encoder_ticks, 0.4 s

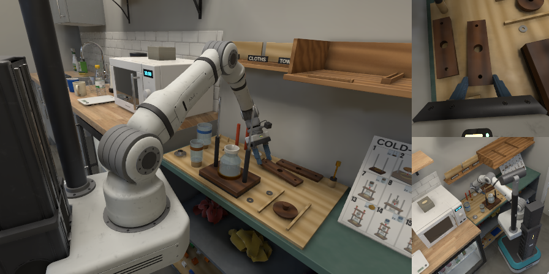R joints -27 55 81 -36 59 131, 644 167 43, 8 -52 -85, -99 -15 -1, 55. Torso joints 491. Base. Camera -2 -472 520, 43 81 -40, 89 -46 4
1745,2679,2973,1641,2722,3541,55,491,0,0,2048

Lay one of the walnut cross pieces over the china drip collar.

1722,2567,3046,1662,2763,3531,43,491,0,0,2048
